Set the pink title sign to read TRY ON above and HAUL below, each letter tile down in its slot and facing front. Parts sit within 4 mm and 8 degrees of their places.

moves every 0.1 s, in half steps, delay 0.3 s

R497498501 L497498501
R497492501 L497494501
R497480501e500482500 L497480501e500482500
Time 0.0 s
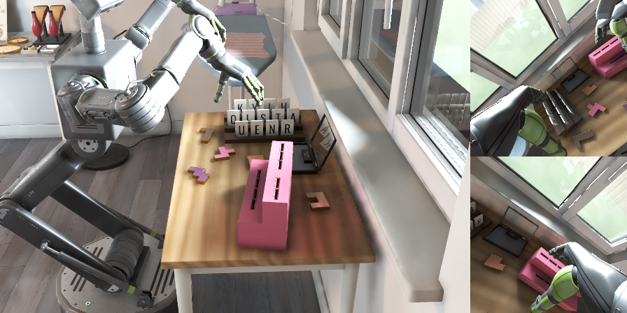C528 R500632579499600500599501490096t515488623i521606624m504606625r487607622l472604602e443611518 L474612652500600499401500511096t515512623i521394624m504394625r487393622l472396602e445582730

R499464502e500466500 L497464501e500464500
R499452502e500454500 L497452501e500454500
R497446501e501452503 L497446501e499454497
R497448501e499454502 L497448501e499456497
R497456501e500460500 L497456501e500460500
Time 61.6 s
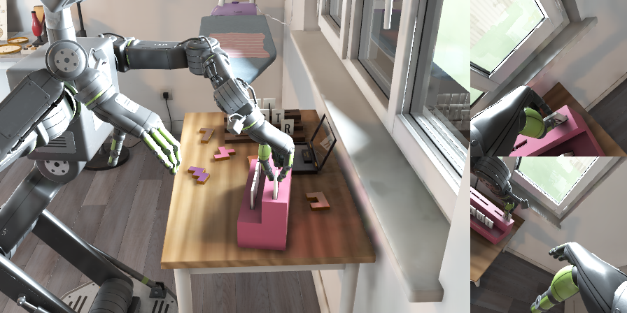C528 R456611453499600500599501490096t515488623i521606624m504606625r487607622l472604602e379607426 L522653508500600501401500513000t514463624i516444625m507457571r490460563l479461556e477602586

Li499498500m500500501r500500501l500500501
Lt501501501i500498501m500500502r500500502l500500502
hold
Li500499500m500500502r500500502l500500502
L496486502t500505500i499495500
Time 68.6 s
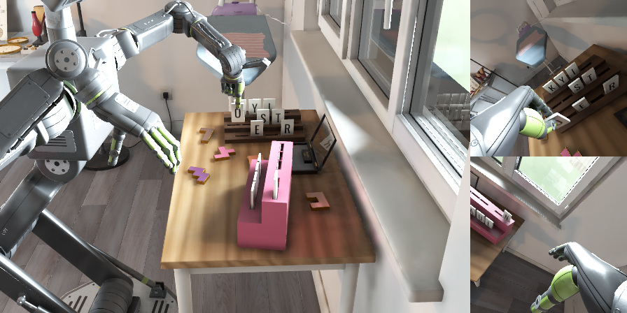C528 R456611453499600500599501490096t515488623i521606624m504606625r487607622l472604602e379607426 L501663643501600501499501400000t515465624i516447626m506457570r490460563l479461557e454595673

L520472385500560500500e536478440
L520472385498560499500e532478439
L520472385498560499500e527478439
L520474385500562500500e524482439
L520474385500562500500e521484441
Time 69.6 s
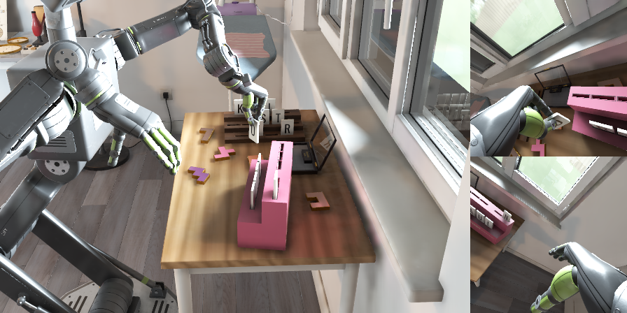C528 R456611453499600500599501490096t515488623i521606624m504606625r487607622l472604602e379607426 L513649578501600502414502450000t515465624i516447626m506457570r490460563l479461557e474584639

L522472387498546499500
L520476385498534499500
L519484387498524499500e504506406
L519498397498512499500
L515514414498504499500
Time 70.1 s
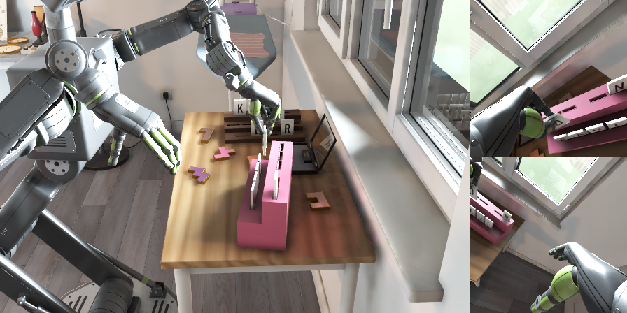C528 R456611453499600500599501490096t515488623i521606624m504606625r487607622l472604602e379607426 L519642547502600501400502499000t515465624i516447626m506457570r490460563l479461557e478583622

L510526446e502536441
L507530478e506542473
L504520498
hold
hold
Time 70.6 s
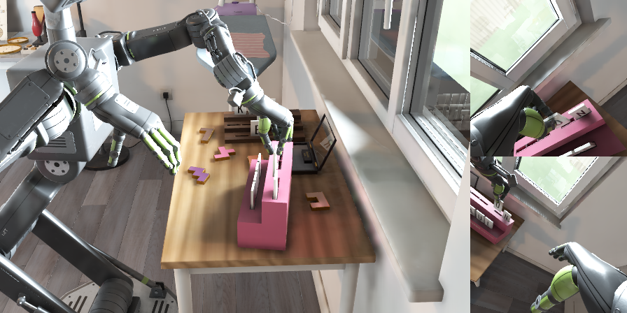C528 R456611453499600500599501490096t515488623i521606624m504606625r487607622l472604602e379607426 L524643521503600501401503512000t515465624i516447626m506457570r490460563l479461557e478588599

hold
hold
hold
L498498506
Lt502497499l500500499
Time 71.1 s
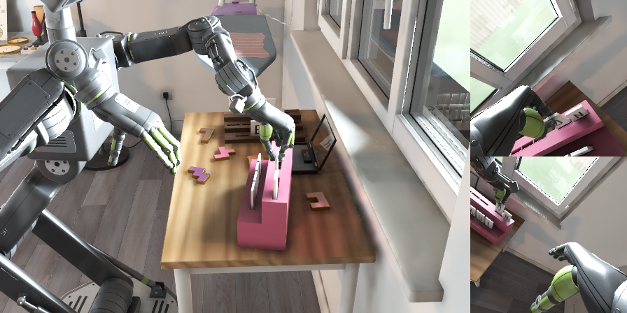C528 R456610453499600500599501490096t515488623i521606624m504606625r487607622l472604602e379607426 L524646520503600501401503511000t515465624i516447626m506457570r490460563l479461557e479591598

hold
hold
hold
L498502503498500499500
L499506504498500496500
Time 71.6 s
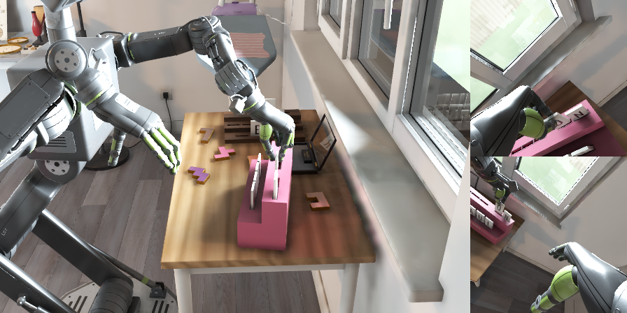C528 R456611453499600500599501490096t515488623i521606624m504606625r487607622l472604602e379607426 L524646521503600501401503511000t516465624i516447626m506457570r490460563l479461557e479591599

L501508506498500496500
L501506503
L499506502
L499506502
L498508503
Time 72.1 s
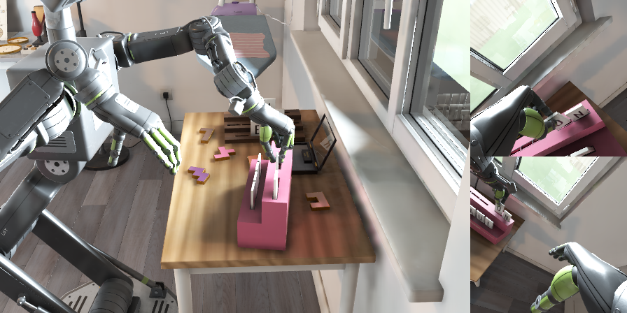C528 R456611453499600500599501490096t515488623i521606624m504606625r487607622l472604602e379607426 L524648521505600500401505511000t516465624i516447626m506457570r490460563l478461556e479592600

L498508503
L498508503
L498496503
Lt499497499
hold
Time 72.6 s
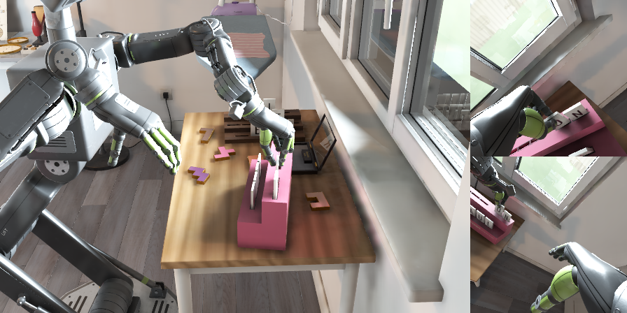C528 R456611453499600500599501490096t515488623i521606624m504606625r487607622l472604602e379607426 L525650521505600499401505511000t516465624i516447626m506457570r490460563l478461556e480593600

L499496502
hold
hold
L498488503
L498480503
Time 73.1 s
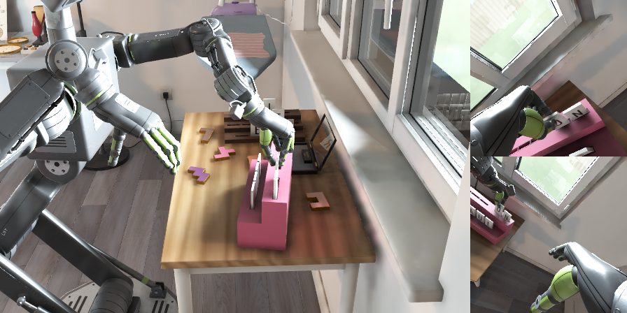C528 R456611453499600500599501490096t515488623i521606624m504606625r487607622l472604602e379607426 L525650521505600499401505511000t516465624i516447626m506457570r490460563l478461556e480593600

L498484503
L499492502
hold
hold
L496498502498500499500
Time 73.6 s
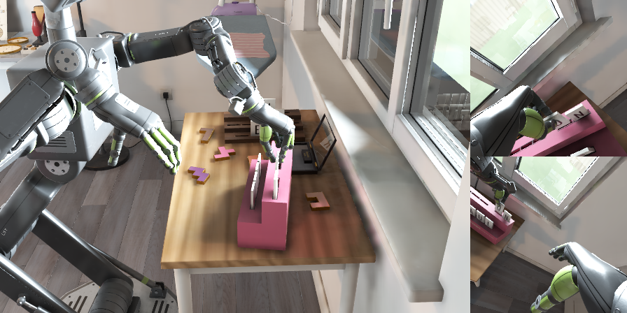C528 R456611453499600500599501490096t515488623i521606624m504606625r487607622l472604602e379607426 L524647521505600499401505511000t516465624i516447626m506457570r490460563l478461556e479592600

L497502505496498495500
L498506506491496492500
L498508503
L498508503
L498508503
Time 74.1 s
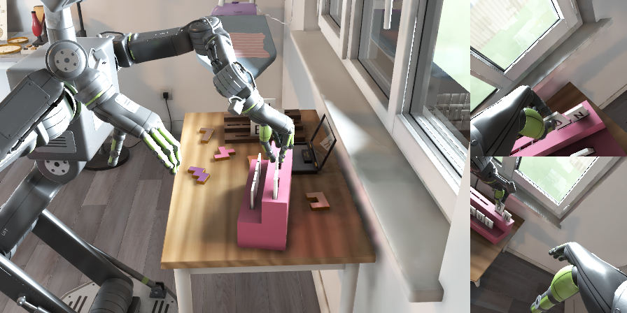C528 R456611453499600500599501490096t515488623i521606624m504606625r487607622l472604602e379607426 L524647521507600498401507511000t516465624i516447626m506457570r490460563l478461556e480592600

L499506502
L499506502
L498508503
L498508503
L499506502
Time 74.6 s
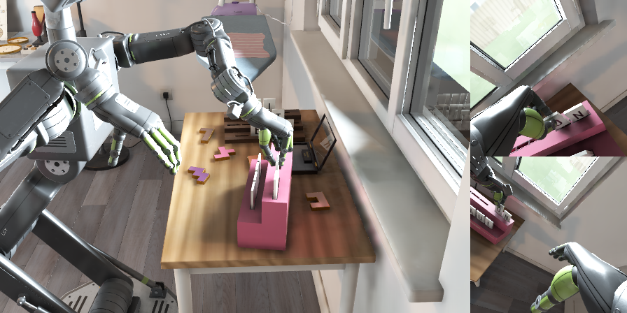C528 R456611453499600500599501490096t515488623i521606624m504606625r487607622l472604602e379607426 L525650521509600495401509509000t516465624i516447626m506457570r490460563l478461556e480594602

L497506501
L496506502
L498504503
hold
hold
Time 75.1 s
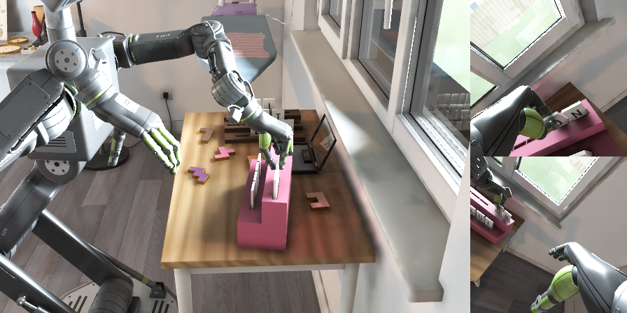C528 R456611453499600500599501490096t515488623i521606624m504606625r487607622l472604602e379607426 L525653521509600495401509509000t516465624i516447626m506457570r490460563l478461556e480595601

hold
L496496502t499498500i500501500
Lt499500500i500499500
L496498502t500502500i500498500
Lt500504500i499494501
Lt501504500i499490502
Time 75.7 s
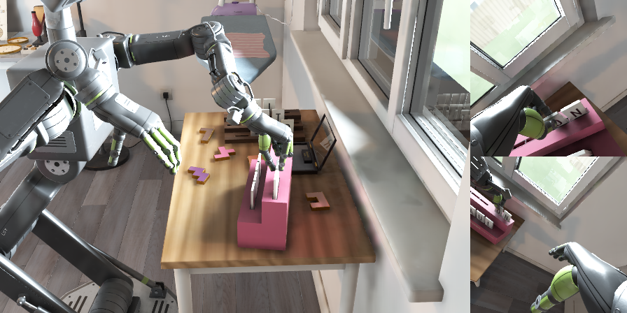C528 R456611453499600500599501490096t515488623i521606624m504606625r487607622l472604602e379607426 L524653521509600496401509509000t515465624i516447626m506457570r490460563l478461556e480596602

hold
Lt500499500i499493500m500500502r500500501l500500501
Lt499497500i499497499m500500503r500500502l500500502
Li499497499
Li500497499m500500502r500500502l500500502
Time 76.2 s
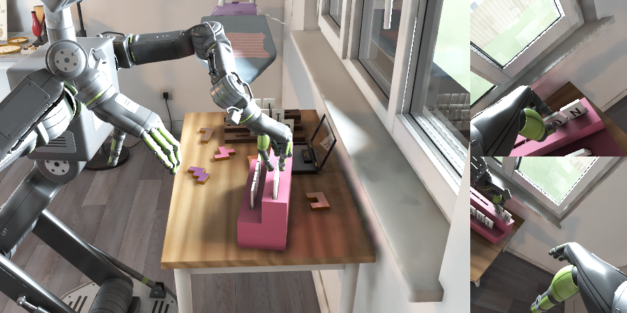C528 R456611453499600500599501490096t515488623i521606624m504606625r487607622l472604602e379607426 L524653521509600496401509509005t516470625i516442627m506457570r490460563l478461556e480596602

Ll501500501
hold
Li500498499
hold
L498482503t500504500i499495500
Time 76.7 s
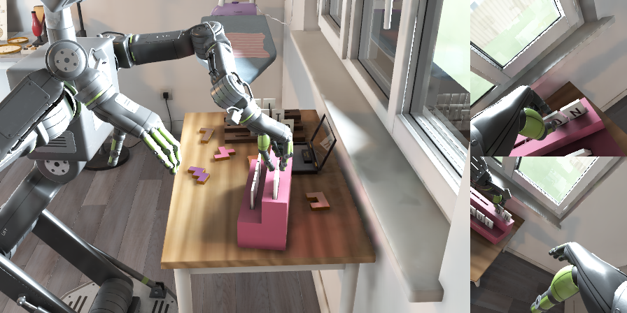C528 R456611453499600500599501490096t515488623i521606624m504606625r487607622l472604602e379607426 L524653521509600496401509509003t515467625i516441626m506457574r490460565l478461559e480596602

L498462503e496476499
L496442527i499496500e496462524
L497432558
L495448593t500501500
L493476616500498500500e494482608
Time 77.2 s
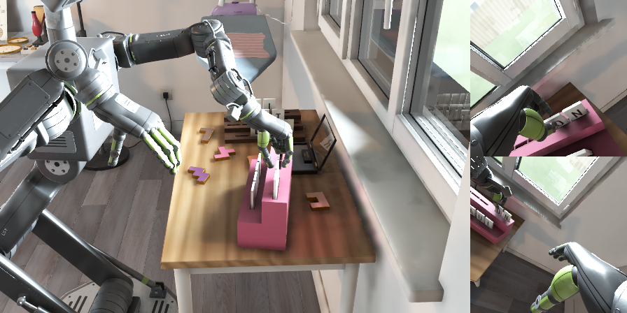C528 R456611453499600500599501490096t515488623i521606624m504606625r487607622l472604602e379607426 L524650521509600495401509509008t515470625i515437626m506457574r490460566l479461559e480594602

L493502628500488500500e489492609
L494512629499478502500e484500598
L493518628501466503500e481504584
L492518625501456503500e480506571
L494518626499448504500e479506563
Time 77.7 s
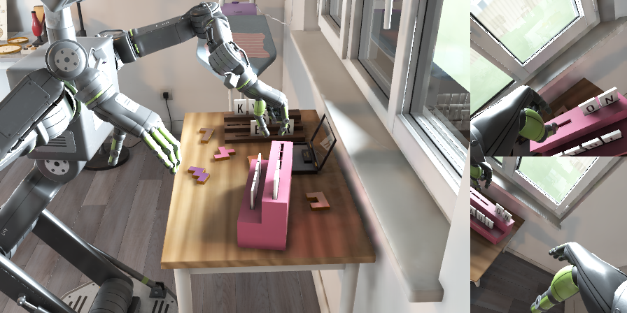C528 R456610453499600500599501490096t515488623i521606624m504606625r487607622l472604602e379607426 L523641546509599495401510505010t515471625i515436625m506457574r490460566l479461559e478587626

L494516629499442504500e479508556
L494518629499440504500e477510555
L494518629499438504500e476512554
L494518629499438504500e473510550
L494518626499440504500
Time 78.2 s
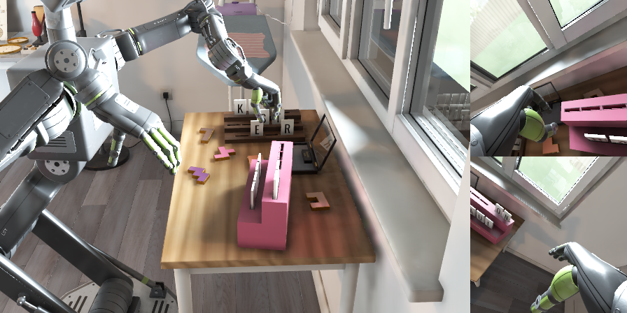C528 R456611453499600500599501490096t515488623i521606624m504606625r487607622l472604602e379607426 L521646580508600498407507464010t515471625i515436625m506457574r490460566l479461559e472589647

L494516626499440504500
L494518629501438506500
L495518628501440506500e470514540
L494518626499440504500e470512537
L494516626499444504500e467512538
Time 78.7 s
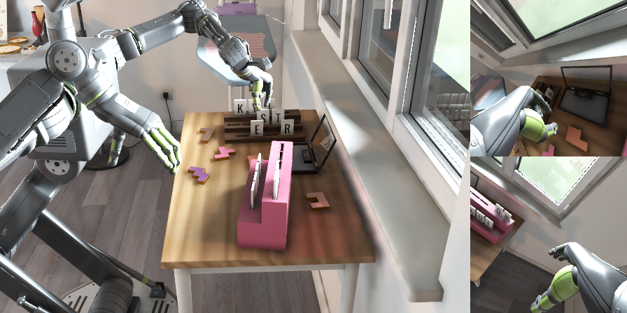C528 R456611453499600500599501490096t515488623i521606624m504606625r487607622l472604602e379607426 L519651615505600499441502420010t515471625i515436625m506457574r490460566l479461559e464593661

L494518626501452503500
L494520626501462503500
L494520626499474502500
L494522619500486500500
L494526608501494498500e464512528
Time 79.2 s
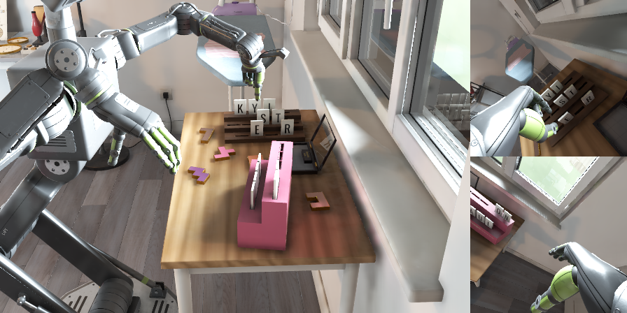C528 R456610453499600500599501490096t515488623i521606624m504606625r487607622l472604602e379607426 L518656649501600500490500401010t515471625i515436625m506457574r490460566l479461559e455597672

L496530580e476506518
L499528548e486506510
L498518521e495506504
L499506504e499506502
L498500499500500500500
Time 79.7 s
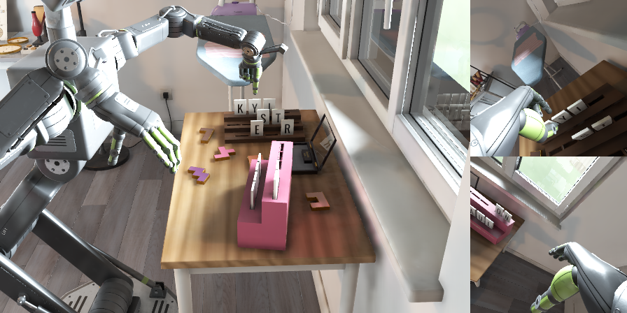C528 R455610453499600500599501490096t515488623i521606624m504606625r487607622l472604602e379607426 L516663679500600500503500400010t515471625i515436625m506457574r490460566l479461559e446601680

L498498499
hold
hold
L501498498
L501498496
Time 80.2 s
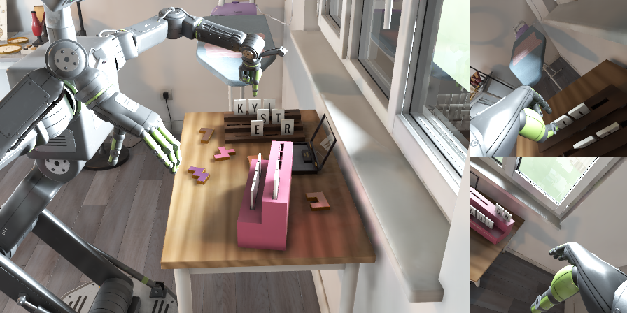C528 R456610453499600500599501490096t515488623i521606624m504606625r487607622l472604602e379607426 L516666682500600500503500400010t515471625i515436625m506457574r490460566l479461559e445602681

hold
hold
hold
L500510500t500494500i500504500
L499522502503498499500
L501530503t500494500i500505500
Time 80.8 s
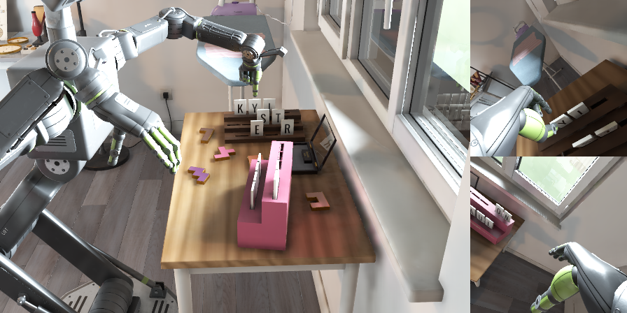C528 R456610453499600500599501490096t515488623i521606624m504606625r487607622l472604602e379607426 L516666681500600500503500400010t515471625i515436625m506457574r490460566l479461559e445602680

L502532501t500495500i500505500
L500526500t500495500i500505500
L497518501t500495500i501505500
L497508501t500494500i501505500
Lt500496499i500504499
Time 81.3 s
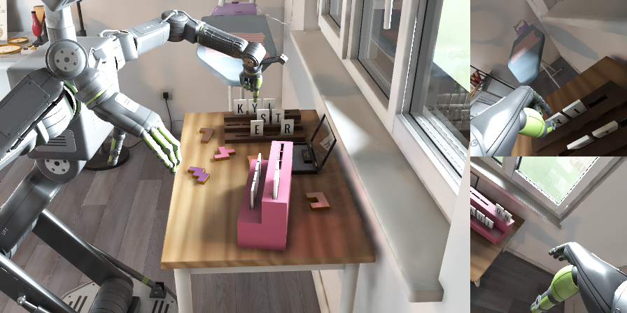C528 R456610453499600500599501490096t515488623i521606624m504606625r487607622l472604602e379607426 L516673682500600501504501400000t515464625i516442626m506457574r490460566l479461559e447604679

Li500503498m500500498r500500498l500500499
Lm500500497l500500498
Lr500499498
hold
L500494500
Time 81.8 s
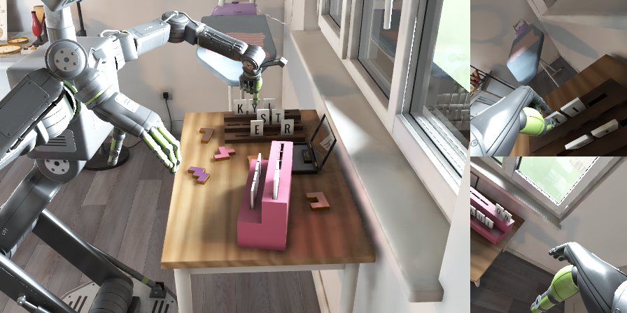C528 R456610453499600500599501490096t515488623i521606624m504606625r487607622l472604602e379607426 L516675682500600501504501400000t515461625i516444626m506457573r490460565l479461559e447605679

L500478500
L499456497
L498428484
L501410467e499470497
L503422432500504500500e515466486
